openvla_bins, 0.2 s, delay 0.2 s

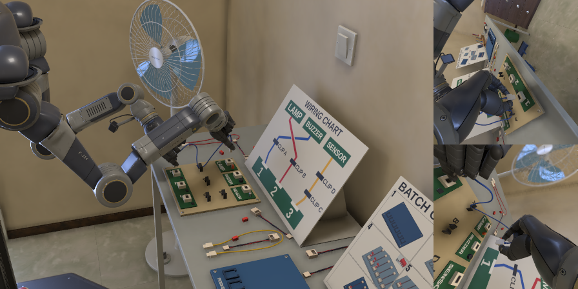R 39 -1 1446, 55 63 54, -29 -46 84, 3, tips 15 33 124, 16 58 126, 6 44 65, -10 42 58, -22 41 53. L -129 48 1467, 52 66 54, -29 -46 84, 3, tips 15 -33 124, 16 -59 126, 7 -45 65, -10 -43 58, -22 -41 52. Base. Camera 814, 1 -88 -48

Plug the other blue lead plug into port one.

128 128 128 128 128 128 0 128 128 128 128 128 128 128 128 128 128 128 128 128 128 128 128 129 128 128 128 128 1 128 128 128 128 128 128 128 128 128 128 128 128 128 128 128 128 128 128
